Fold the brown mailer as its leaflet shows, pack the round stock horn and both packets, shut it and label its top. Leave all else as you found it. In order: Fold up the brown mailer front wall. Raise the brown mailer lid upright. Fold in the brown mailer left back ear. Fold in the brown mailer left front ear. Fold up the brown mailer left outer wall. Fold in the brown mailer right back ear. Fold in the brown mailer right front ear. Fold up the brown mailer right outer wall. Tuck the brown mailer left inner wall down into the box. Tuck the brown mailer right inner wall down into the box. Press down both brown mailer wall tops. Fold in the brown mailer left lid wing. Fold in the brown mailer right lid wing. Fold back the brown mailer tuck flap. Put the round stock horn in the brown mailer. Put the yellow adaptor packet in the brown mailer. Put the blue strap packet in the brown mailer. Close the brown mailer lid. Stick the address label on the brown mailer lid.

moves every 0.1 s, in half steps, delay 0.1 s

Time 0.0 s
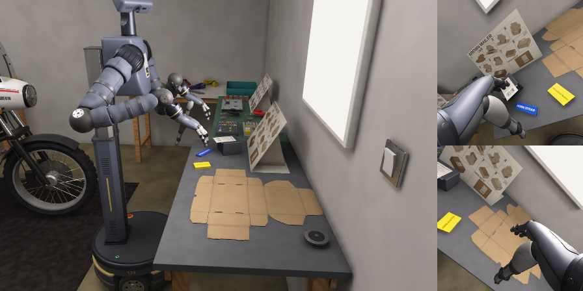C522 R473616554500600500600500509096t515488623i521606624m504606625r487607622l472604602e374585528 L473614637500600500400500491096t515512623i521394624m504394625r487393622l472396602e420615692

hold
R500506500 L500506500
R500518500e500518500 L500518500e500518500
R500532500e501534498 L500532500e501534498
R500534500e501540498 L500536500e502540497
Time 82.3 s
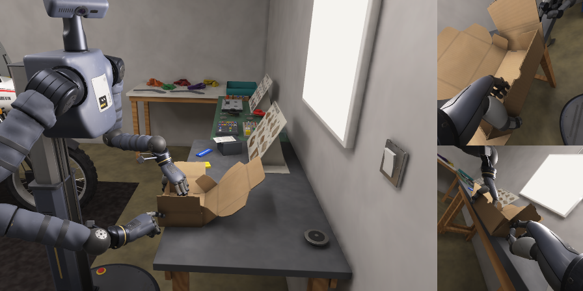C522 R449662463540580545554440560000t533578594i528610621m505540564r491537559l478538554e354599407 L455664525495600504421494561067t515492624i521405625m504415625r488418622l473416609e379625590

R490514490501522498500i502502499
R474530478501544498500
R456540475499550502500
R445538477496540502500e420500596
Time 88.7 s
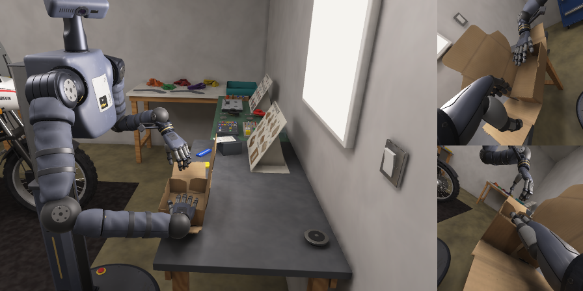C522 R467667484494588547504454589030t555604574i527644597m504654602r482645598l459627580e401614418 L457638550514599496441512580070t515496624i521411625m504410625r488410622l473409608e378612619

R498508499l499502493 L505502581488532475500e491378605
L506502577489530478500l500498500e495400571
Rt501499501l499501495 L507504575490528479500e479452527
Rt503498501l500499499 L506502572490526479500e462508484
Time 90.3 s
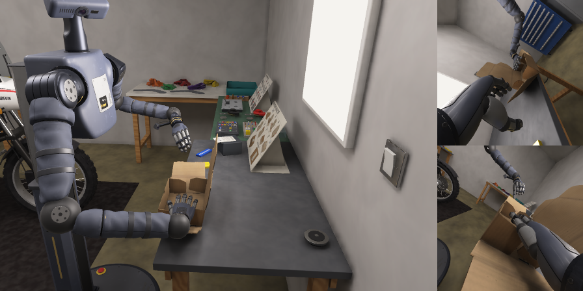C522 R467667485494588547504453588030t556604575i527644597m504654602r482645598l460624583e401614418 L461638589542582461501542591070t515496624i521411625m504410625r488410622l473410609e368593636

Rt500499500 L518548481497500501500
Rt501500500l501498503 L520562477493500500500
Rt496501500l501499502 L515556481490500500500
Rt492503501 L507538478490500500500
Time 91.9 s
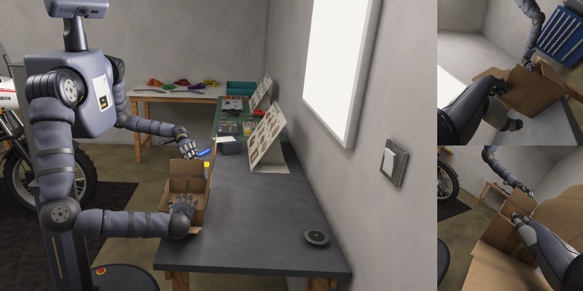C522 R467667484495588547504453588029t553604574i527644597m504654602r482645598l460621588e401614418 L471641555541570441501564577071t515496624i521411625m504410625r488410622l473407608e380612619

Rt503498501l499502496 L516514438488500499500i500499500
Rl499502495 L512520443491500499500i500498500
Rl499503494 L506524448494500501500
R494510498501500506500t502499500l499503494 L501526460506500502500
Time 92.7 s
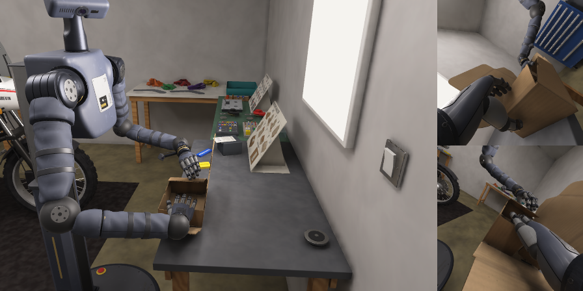C522 R465667484491588547506454588030t556604574i527644597m504654602r482645598l459625580e401614417 L474649534542569441501565576072t515497624i521409625m504410625r488410622l473407608e386619609

Rl500500501 L501530496512500501500
R496508499t502499500l500500502 L499524497
Rt503499500l500499503 Li500501500
Rt502499500 L500504500
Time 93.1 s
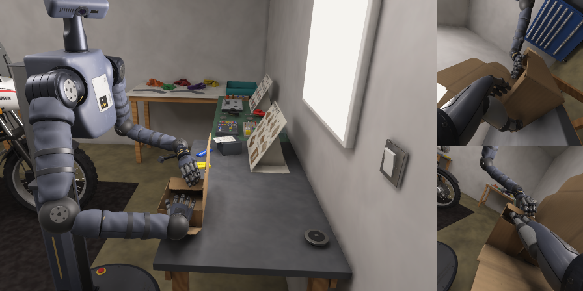C522 R463667484487587547508454588030t556604574i527644597m504654602r482645598l459625580e400614417 L474655533542575449501556583073t515497624i521408625m504410625r488410622l473407608e387618610

Rl501499502 Li500502500
Rt501499501l501499502
hold
Rt502499501l500499502 Lt500499500m500501500r500501500l500501500
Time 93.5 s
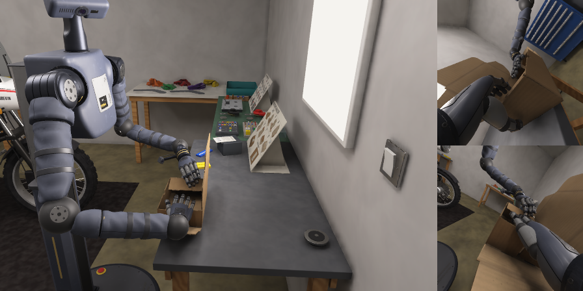C522 R463667484487587547508454588030t556604574i527644597m504654602r482645598l460624583e400614417 L474655534542575449501556583072t515497624i521408625m504410625r488410622l473407608e387619610

Rt501499501l500499502 L501500498509502504500t500491500i500501500m500509500r500509500l500509501
Rt501499501l500499502 L501498496522506507500t500488500m500512500r500512500l500511501
Rt500499501l500498503 L501500496530508513500t500488500m500512500r500512500l500513501
Rt502499500 L501508498532508517500t500501500i500501500m501500500r500501500l500501500
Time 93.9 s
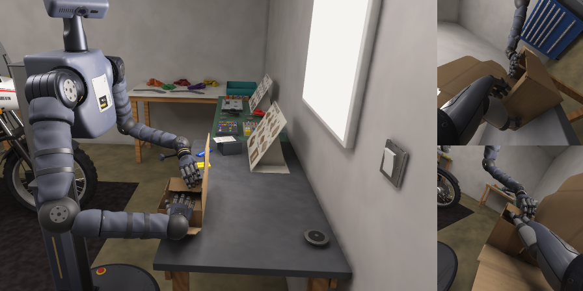C522 R463667484487587547508454588030t556604575i527644597m504654602r482645598l460623585e400614417 L474655533538582456501547588061t515489624i521409625m504417625r488419622l473417609e390617612

Rt501499500 L500510500532508520500t501495500i500505501m500499500l500497500
L500512500532508520500
L501512503530506520500
Rt503499500 L501512503526504518500t500496500i500504500m500504500r500502500l500502500
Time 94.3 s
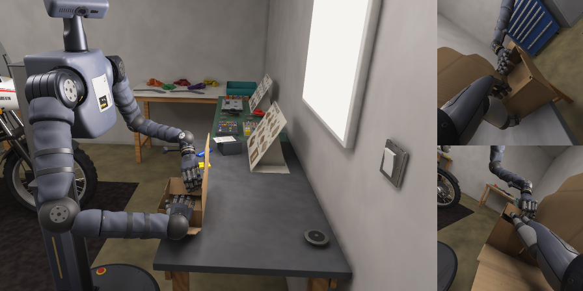C522 R463667484487587547508454588030t555604574i527644597m504654602r482645598l461622586e400613417 L473658534523594475502525597055t515485624i520413626m504416625r488418622l473416609e401615615

Rt504499500 L501508503520502514500t500496499i500504499m501505499r500503500l500503500
Rl499499500 Li500504499r500503500l500503500
Rt501500501 Lt500496500i500504500m501505500r500504500l500503500
Lt500497500i500504500m500505500l500503500
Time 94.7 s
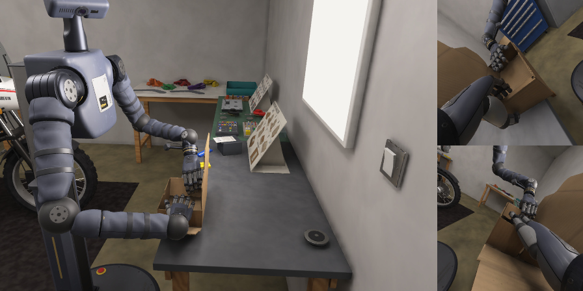C522 R463667484487587547508454588031t558603574i527644597m504654602r482645598l460622587e400614417 L473659535516598486501514599048t515481624i520416625m504418625r488421622l473419609e407614614

Rt500499501 Lt500497500i500504500m500505500r500503500l500503500
Rt497501501 Lt500497500i500504500m500506500r500503500l500503500
R502500501500500500500l500499501 Li500504500r500503500l500503500
Lt500496500r500503500
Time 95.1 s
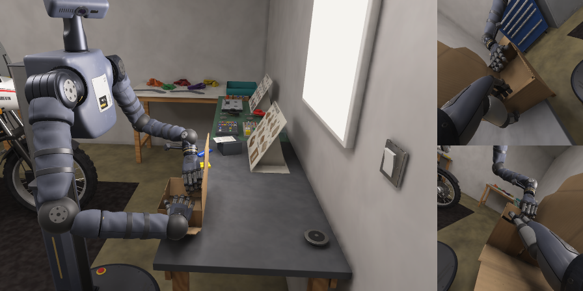C522 R463667484487587547508454588031t558603574i527644597m504654602r482645598l460621586e400614417 L473659535516598486501514599042t516478624i520420625m504421626r488424622l473423609e407614614

R500502500l501500501 Lt500495499i500504500m500506499r500503500l500503500
Rt501499500 Lr500503500
Rt501499500l501501499 Lt500493499i500504500m500506499r500501500l500502500
Rt500499500l500502498 Lt500492498i500504499m500506499r500502500l500502500
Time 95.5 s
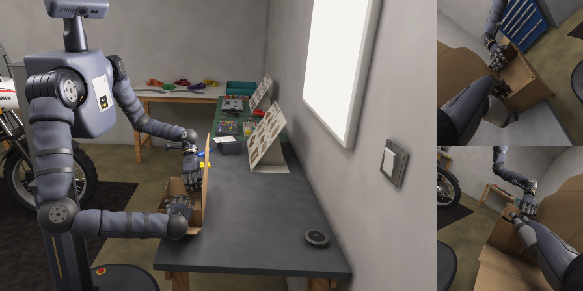C522 R463667484487588547508454588030t555604575i527644597m504654602r482645598l460621587e400613417 L473659535516598486501514599038t516477624i520423626m504424626r488427622l473426609e407614614

Rt499500500 Lt500491498i500504499
Rl499502498 Lt500491498i500504499m500506499r500502499l500502500
R499504502 Lt500496499i501500500m500504499
R499508502501500503500t502499500l500499501 Lt500498500
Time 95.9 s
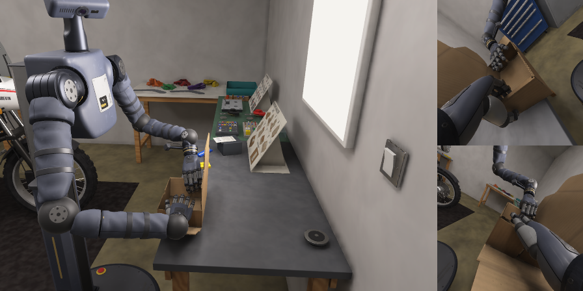C522 R463667484487588547508454588030t554604574i527644597m504654602r482645598l460624584e400613417 L473659535516598486501514599034t515475624i520426625m504427626r488428621l472428609e407614614

R497512501501500506500t501500500 L498500499t500499500i500498500m500502499
Rt502500500 Li500500501
Rt501500500l500500499 L500500500t500499500r500499500
Rl500501498 Li500500501m501502500
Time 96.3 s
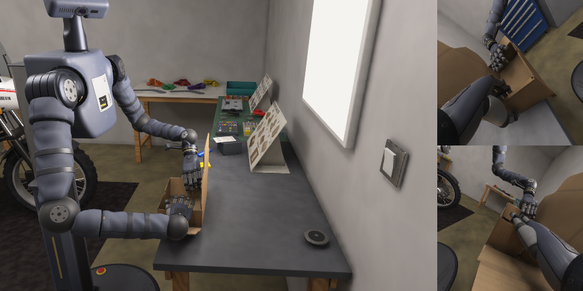C522 R463667484486587547508454588030t555604574i527644597m504654602r482645598l460623585e400614417 L473659535516598485501515599037t515477624i521424625m503426625r488429621l472429609e407614614

Rt501499501l500500499 Lt501500500
Rt501499501 Li500499499
Lt501500500m500502500
Rl500498502 L499502502
Lr500499500
hold
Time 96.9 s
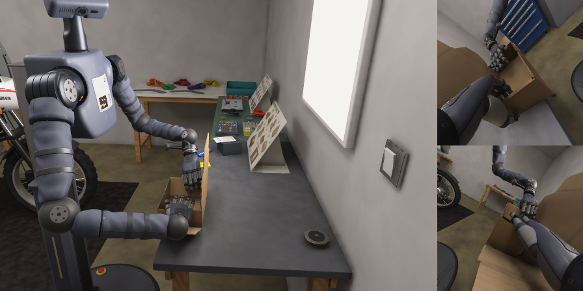C522 R463667484486587547508454588030t555604574i527644597m504654602r482645598l460623584e400614417 L473659535516598485501515599038t515478624i521424625m504426626r488428621l472429609e407614614

Rt500500501l499500500
Rl499501500 Lt499500500
hold
Rl500500501 Lr500499500
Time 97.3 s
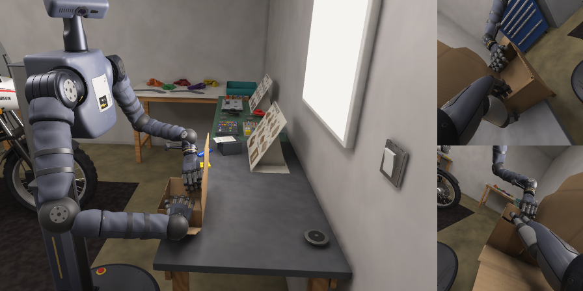C522 R463667484486587547508454588030t556604574i527644597m504654602r482645598l460623585e400614417 L473659535516598485501515599038t515478624i521423625m504425626r488427621l472429609e407614614

Rt500499501l500500501
Lt500499500m500503499
L500504500507500500500t501493499i500503500m500505499
Rl500498502 L499506502517500500500
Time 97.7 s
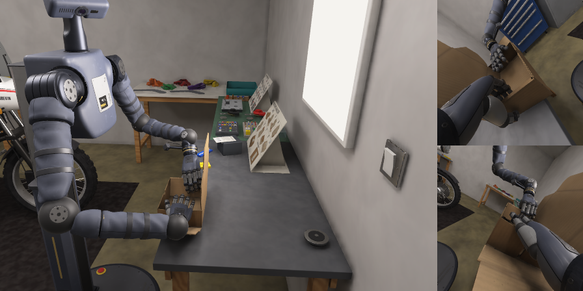C522 R463667484487587547508454588030t555604575i527644597m504654602r482645598l460624585e400614417 L473659535516598485501515599038t515478624i521423625m504425626r488426621l472429609e407614614

Rt499500500l501498502 L500506500522500500500i500503500
L500506500523500501500t500495499i500503500m501505499l500501500
Rl500501499 L502504501519500501500t500494499i500503500l500502500
Rl499501498 L501504503512500501500t501493499i500504500m500504500r500501500
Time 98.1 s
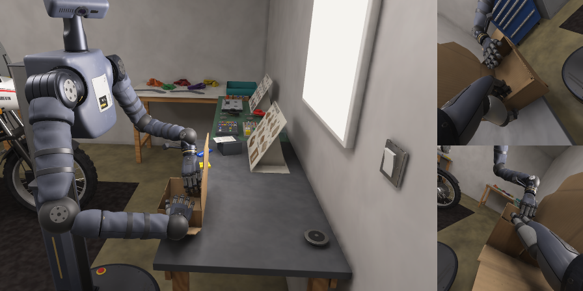C522 R463667484486587547508454588030t553604574i527644597m504654602r482645598l461622587e400614417 L473660536516599501501499600029t515472623i521427625m504429625r488426621l472429609e410614613

Rl499501498 L499502504t501493498i500504499m500505499
Rt502500501 L499500504497500501500t501492498i500505499m500505499l500502500
L501500506490500500500t501492498i500505499m500506499r500501500l500502500
L502498508487500501500t501491498
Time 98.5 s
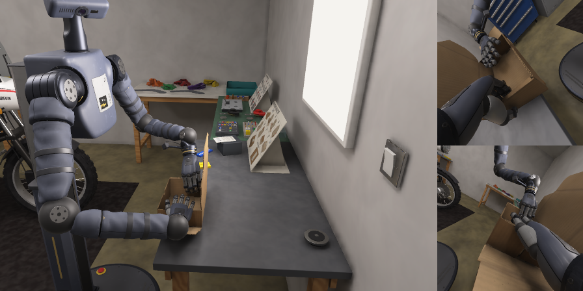C522 R463667484486587547508454588030t554604574i527644597m504654602r482645598l460623584e400614417 L473661537516599503501497600023t515469623i521430625m504431625r488427621l472431609e411614612

Rt502499500 L503498509484500499500t501490497i500505499m500507498r500501500
Rl500500501 L503498509481500499500t501490498i500507499m501508498r500501500l500501500
L503498509478500500500t501490497i499508498m501510497r500502500l500502500
Rt501499501 L502498511478500500500t501490497i499509498
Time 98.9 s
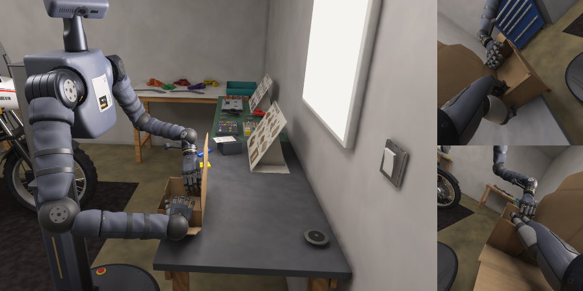C522 R463667484486587547508454588030t555604574i527644597m504654602r482645598l460624584e400614417 L473660538516598490501510599020t516466623i521430625m504430626r488428621l472433609e408613615

Rt502499501l501500500 L503498509483500500500t501489497i499510498m500512496
Rl500500499 Lt501488496i500511497r500502500l501502500
Rt501499500 L505500503498498499500t501487496i500512497m500513495
Rl500499501 L503500502t501485495r500502500l501503499
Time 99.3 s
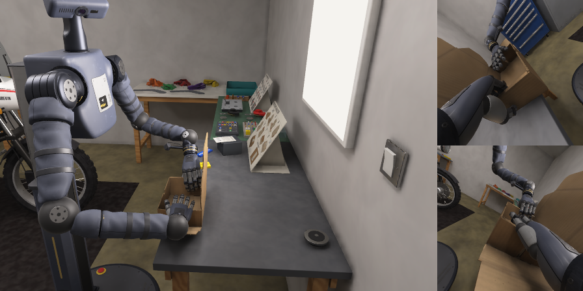C522 R463667484487587547508454588030t556604574i527644597m504654602r482645598l460624584e400614417 L472660538515597480502519598019t516465622i521431625m504431626r488430621l472433610e405613617

L503498502t501484495i499512497m500513495r500502500
Rt503498501l500499502 Lt501483494i499513497m500514495r500502500
Rt505498501l499499502 Lt502482493i499514496r500503500l500502500
Lt502480493i500515496m501515495
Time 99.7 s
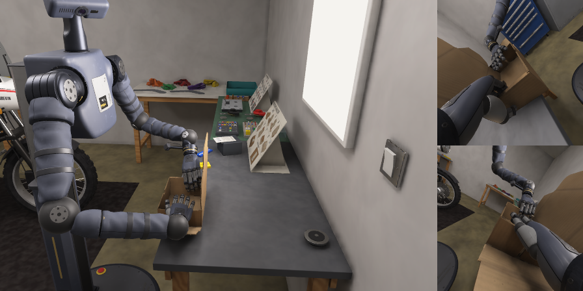C522 R463667484486587547508454588030t554604574i527644597m504654602r482645598l460623585e400614417 L472660538515597481502519598018t515465623i521432625m503432626r488431621l473434609e405613617

Lt502479492m501515494r500503499
Rt499500500l500497503
Rt498500500l501496504 Lt502477490i499515495r500504499l500503500
Rt497500500l501497502 Lt502475490i499516495m501515494
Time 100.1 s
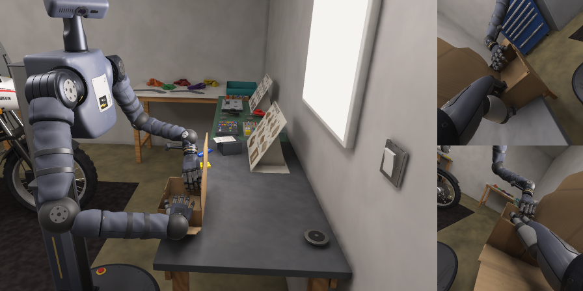C522 R463667484487587547508454588030t556604574i527644597m504654602r482645598l460621587e400614417 L472660538515597481502519598015t515464623i521434625m504434626r487433621l472434609e405613617

Rt498501501l500500499 L503498502490498500500
Rt498501501l499502497 L503496502480498501500t502475489m501514494l501504499
Rt498501501l499504496 L502498504471500500500
Rt498500500 L501500506467500499500t502477490r500502500
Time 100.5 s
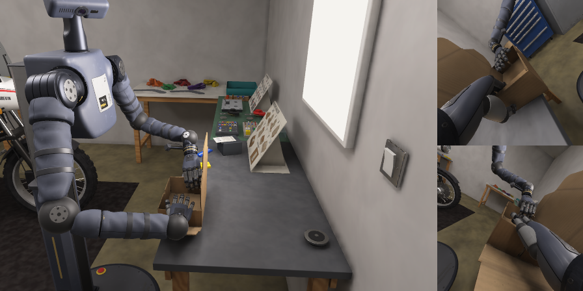C522 R463667484486587547508454588029t554605574i527644597m504654602r482645598l460621587e400614417 L473660539515596475501525597009t515462622i521439624m505438625r487435621l472434610e404613617

L503500502476498500500t502478490m500509496r500502500l500505499
Rt500499500
Rt500500501 L506494499m500508497r500502500l500506499
Rt499500501 Lr500503500l500507499
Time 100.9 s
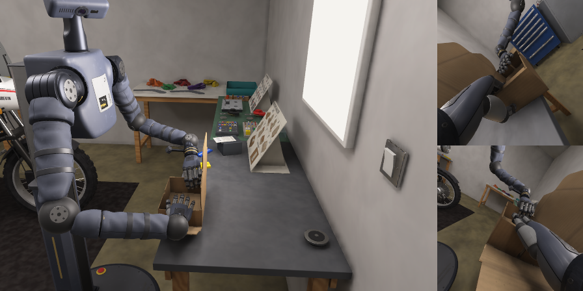C522 R463667484486587547508454588029t550605574i527644597m504654602r482645598l460624584e400614417 L472660539514591461502539592005t515461622i521442623m505441624r487437621l473432609e401614617

Rl500499501
Rt501499500
Rt502499500 Lr501504499l500506499
Rt501499500 L503496499496496499500
Rt500500501 L503498495517498500500
Rl500499501 L502500489542498499500
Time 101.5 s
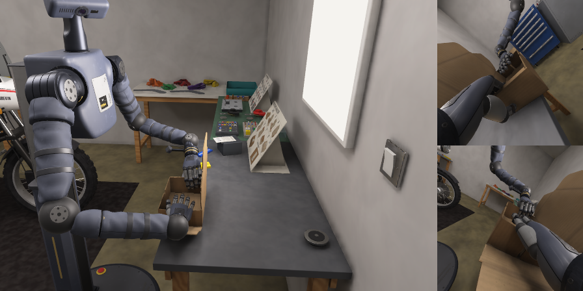C522 R463667484486587547508454588028t550605574i527644597m504654602r482645598l460623585e400614417 L472660539514591462502538592005t515461622i521441623m505441625r488438621l473432609e401613617

L502500487556498500500e541494494
Rt501499500 L499504487559496499500t502477490i500509497m500509496r500503499l500503500e544504474
Rt502499500l500499501 L499508487557496498500t502476490r500503499l500500501
L501510488552498499500m500509496
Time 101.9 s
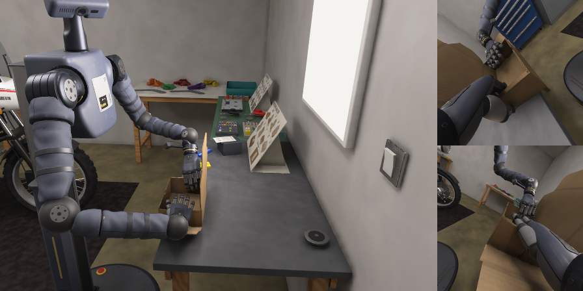C522 R463667484486587547508454588028t550606575i527644597m504654602r482645598l460622585e400614417 L473660539515599492502508600004t516461622i521442623m505441624r488440621l473437608e410612616

Rt501499500l500500501 L500516493540500501500t503475489m500508497l500501500
R501506498 L501520496530500501500t503474488i499507498
R501486498 L501524498519500501500t502473487
R499462497t501500501l501500500 L500524500t503471485i499508497
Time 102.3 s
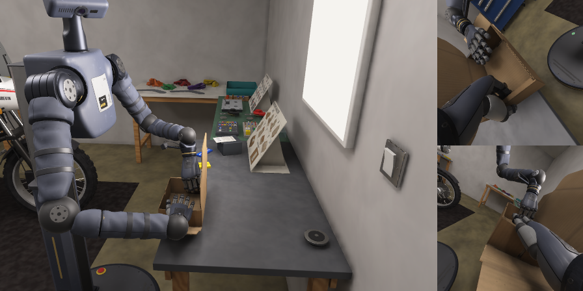C522 R463667484486587547508454588028t549606574i527644597m504654602r482645598l460623586e401614417 L473661538516595526501473596004t516463624i521444622m504443623r488442620l473438609e418613608

R505432489502502501500t502500500l500501498 L501524503
R508416474501502498500t503500500
R506410448500502493500t505499500l499500499 L501518506493498503500
R502412426499502487500 L500512507484498501500
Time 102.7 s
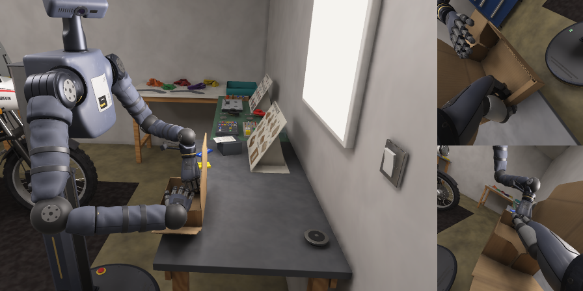C522 R463654481487587547509454588029t552605575i527644597m504654602r482645598l460623585e399610411 L473661538517594529501471596004t516464623i520445622m504444622r488442620l473439609e419614607

R493432403497508476500 L500508507483500500500
R485458388498512464500 L501506506487500501500
R479474379497514459500 L501506503492500502500
R479480374495516458500 Lt503472487i500510496r500501500
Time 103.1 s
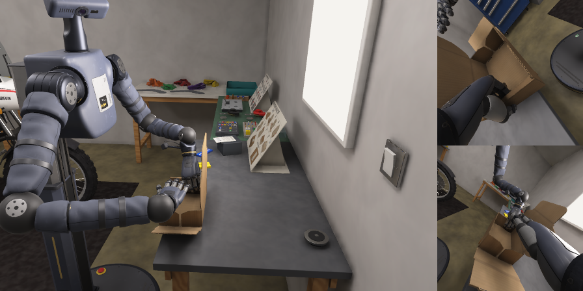C522 R462641465501589546506454589030t555604575i527644597m504654602r482645598l460622585e387599398 L473661538517597519501481598004t516462623i520443622m504443623r488442620l473439609e416613611

R479482374493516457500
R479484382492516458500
R485492422495510472500e446490509
R495500468
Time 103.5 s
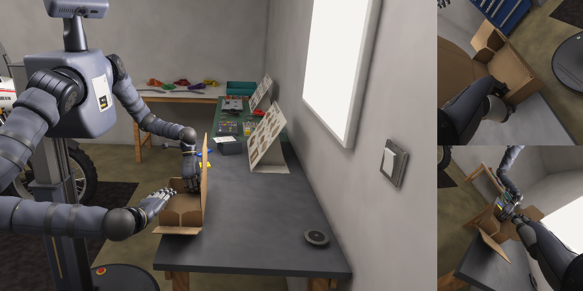C522 R458635436538584540502457590030t556604575i527644597m504654602r482645598l460622585e367591395 L473661538516597516501484599004t516462623i521443623m504443624r488442620l473439609e415613612

hold
hold
hold
hold
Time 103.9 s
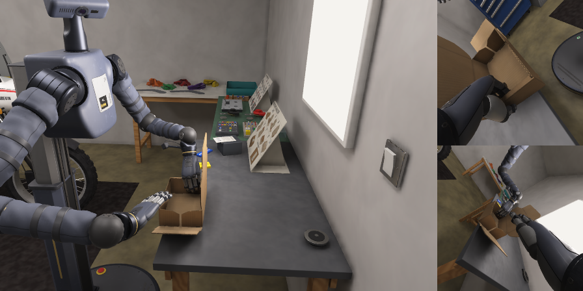C522 R458635432542582538501457590030t556604575i527644597m504654602r482645598l460622585e364590395 L473661538516597516501484599004t516462623i521443623m504443624r488442620l473439609e415613612

Rt502499500i500499501
Rt517483510i498491510m500494506r500499502
Rt522455528i496479519m500482515r502490509l502498503
Rt504427543i495470522m500467520r503480517l505495507
